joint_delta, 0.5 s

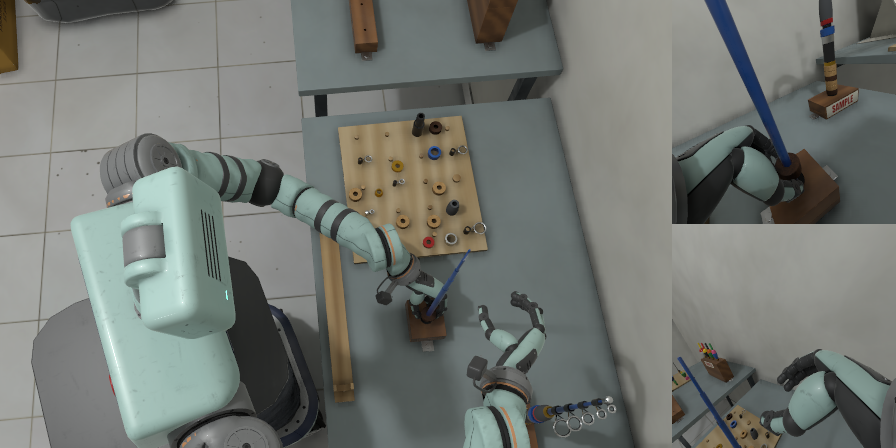R joints 80 97 -54 121 113 -31 80, 516 -174 410, 4 87 -50, 100 -5 -1, 38, tips 13 14 104, 18 65 105, 3 65 106. L joints 46 13 -42 96 49 -75 69, 486 -96 64, -16 -42 -89, -93 36 0, 11, tips 13 -23 105, 13 -56 106, 6 -36 62. Torso joints 178. Base. Camera 225 -274 1305, 12 32 -94, 93 -37 0

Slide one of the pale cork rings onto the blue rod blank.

Rt500500500i500500500m500500500 L494499496487490520488511t500508500i500492500m500500500 B500500500
